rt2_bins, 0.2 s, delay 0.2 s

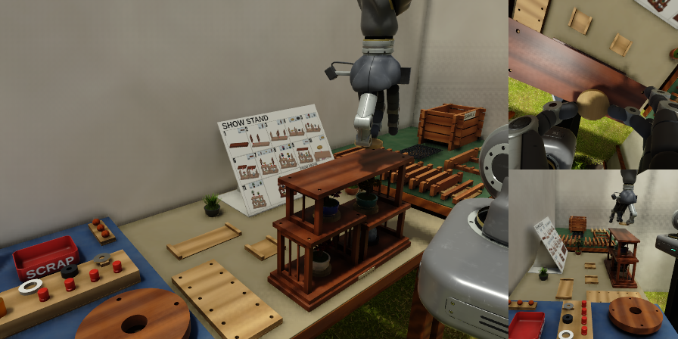R 355 -121 299, 0 0 -100, 17 -98 0, 47, tips 0 -37 160, 30 96 175, 0 34 161, -30 107 170. Base. Camera 61 625 524, 60 -72 -35, -78 -63 -3

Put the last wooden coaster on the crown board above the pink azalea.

0 134 145 131 129 127 175 201 128 128 128 128 128 128 128 128 128 128 127 128 128 128 128
